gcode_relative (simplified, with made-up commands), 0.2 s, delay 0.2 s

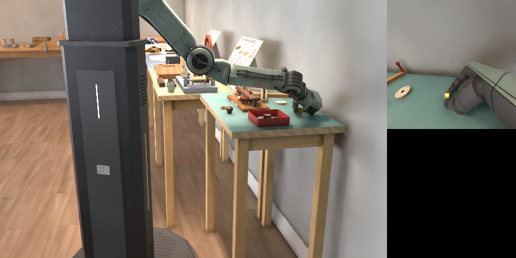R 398 -623 819, 65 29 -71, 41 -91 0, 10, tips 19 36 149, 21 75 150, 8 54 76, -13 52 67. Base. Camera -1243 -601 1216, 92 25 -29, 26 -97 -1

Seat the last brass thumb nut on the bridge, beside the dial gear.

G91 G1 X0.0 Y0.0 Z0.0 A0.0 B0.0 C0.0 S12.1
M100 (thumb) 0.0 -1.0 0.4
